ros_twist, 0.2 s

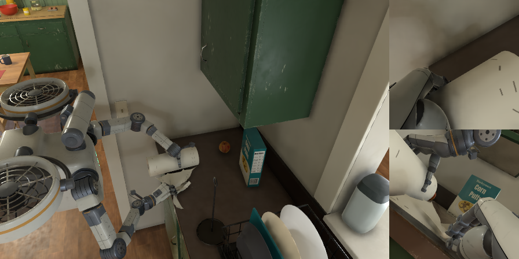R 433 -10 930, 67 32 -66, 62 24 75, 0, tips 13 41 124, 22 53 127, 6 52 128, -13 48 122, -27 49 109. L 514 186 976, 17 11 -98, 3 -99 -11, 93, tips 11 16 121, 20 -94 127, 3 -92 126, -12 -93 122, -28 -100 105. Camera 249 -1013 2107, 23 76 -60, 96 -29 1

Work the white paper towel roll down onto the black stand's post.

right_twist: {linear: {x: -0.004, y: 0.004, z: -0.001}, angular: {x: 0.00, y: 0.00, z: 0.00}}
right_gripper: {position: 0.000}
right_thumb: {thumb_x: 0.000, thumb_y: 0.000, thumb_z: 0.000}
right_index: {index_x: 0.000, index_y: 0.000, index_z: 0.000}
right_middle: {middle_x: 0.000, middle_y: 0.000, middle_z: 0.000}
right_ring: {ring_x: 0.000, ring_y: 0.000, ring_z: 0.000}
right_little: {little_x: 0.000, little_y: 0.000, little_z: 0.000}
left_twist: {linear: {x: -0.003, y: 0.007, z: 0.005}, angular: {x: 0.00, y: 0.00, z: 0.00}}
left_gripper: {position: 0.078}
left_thumb: {thumb_x: 0.000, thumb_y: 0.000, thumb_z: 0.000}
left_index: {index_x: 0.000, index_y: 0.000, index_z: 0.000}
left_middle: {middle_x: 0.000, middle_y: 0.000, middle_z: 0.000}
left_ring: {ring_x: 0.000, ring_y: 0.000, ring_z: 0.000}
left_little: {little_x: 0.000, little_y: 0.000, little_z: 0.000}
